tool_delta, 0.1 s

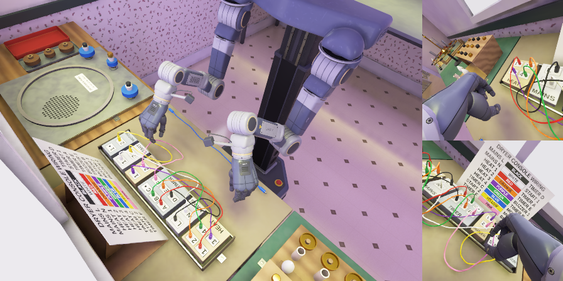R -144 787 637, 2 100 -6, -60 -3 -80, 10, tips 15 29 124, 15 65 126, 6 44 74, -10 40 66, -21 39 59. L 123 787 419, -7 100 -2, -21 1 98, 11, tips 15 -29 124, 15 -65 126, 6 -43 74, -10 -40 66, -21 -39 60. Base. Camera 920, 5 78 63, 100 -7 0

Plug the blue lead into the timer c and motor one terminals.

R484472503501487503501t500500500i500500500m500500501r500500500l500500500 L480509503500487513499t500500500i500500500m500500500r500500500l500500500 B500500500
